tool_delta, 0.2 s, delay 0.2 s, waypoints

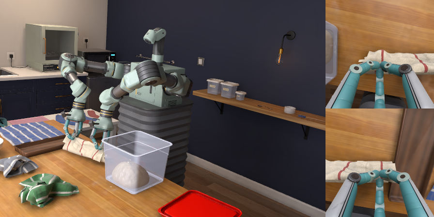R -410 606 1585, -13 97 -20, -46 12 88, 1, tips 0 -9 144, 8 2 143, -8 5 144. L -251 605 1479, -12 97 -20, -99 -11 6, 2, tips 0 10 145, 8 -4 144, -8 -4 144. Base. Camera 1579, 2 25 97, 100 -9 0

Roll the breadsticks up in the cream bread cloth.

R491505503501502500499t500505498i491497495m509495495 L490494503497504500498t500493497i491504495m509505495 B500500500
